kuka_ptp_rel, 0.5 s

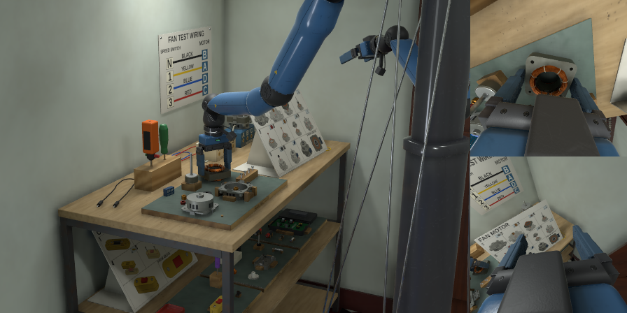R joints -1 -14 144 -1 -65 1, 495 -214 403, 91 0 -42, -1 -100 0, 94. L joints 11 26 54 0 -80 -6, 567 309 53, -1 0 -100, 8 -100 0, 94. Torso joints 817. Base. Camera -1265 1230 713, 84 -46 -29, -48 -88 0

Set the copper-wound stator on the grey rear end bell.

L: PTP_REL {A1 0.07, A2 -0.20, A3 -0.23, A4 0.32, A5 0.76, A6 -0.13}
L: GRIP(54.0)
